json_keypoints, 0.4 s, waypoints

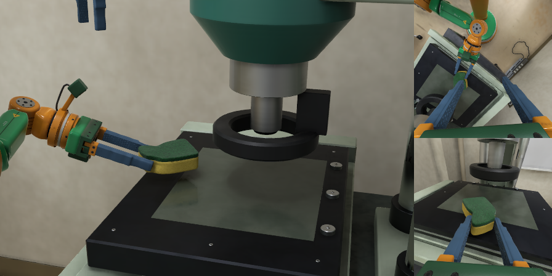R 378 -124 40, 80 -49 -33, -53 -85 -3, 45. L 329 -11 270, 0 0 -100, 0 100 0, 80. Camera 24 -950 425, 46 81 -36, 87 -50 1
{"right": {"points": [281.4, -65.2, 79.6, 395.2, -97.1, 41.0, 360.7, -151.9, 39.0]}, "left": {"points": [329.6, -11.3, 390.4, 329.0, 38.9, 270.5, 329.2, -61.1, 270.4]}}

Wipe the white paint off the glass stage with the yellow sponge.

{"right": {"points": [236.0, -45.8, 81.2, 348.9, -79.7, 42.7, 315.4, -132.2, 41.0]}, "left": {"points": [329.3, -11.1, 390.4, 329.1, 38.9, 270.4, 329.2, -61.1, 270.4]}}
